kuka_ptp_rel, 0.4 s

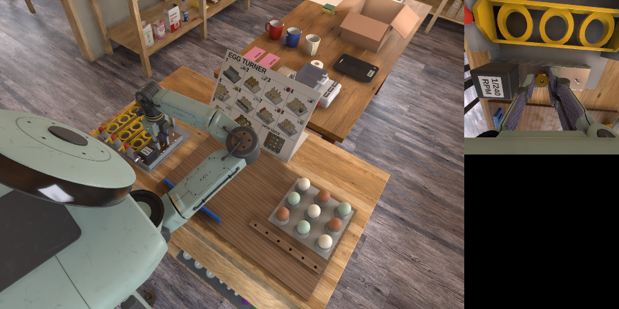R joints 11 109 -81 118 -69 89 3, 482 321 58, 0 0 -100, 96 28 0, 25. Torso joints 620. Base. Camera 144 -388 985, 44 41 -80, 73 -68 4

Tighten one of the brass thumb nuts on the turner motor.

PTP_REL {A1 -0.27, A2 0.36, A3 -0.41, A4 -0.45, A5 0.40, A6 -0.04, A7 47.31}
GRIP(19.5)
SET_torso({t1 -0.8})
